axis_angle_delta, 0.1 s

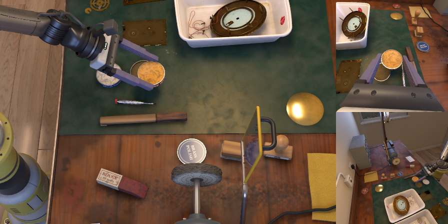R 417 121 72, 78 -10 -62, -13 -99 0, 61. Camera 515 -478 1146, -5 42 -91, 100 1 -5

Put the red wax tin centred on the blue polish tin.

position: -4.3 1.3 -0.3; rotation: -0.12 0.81 0.58 0.9; gripper: 5.1
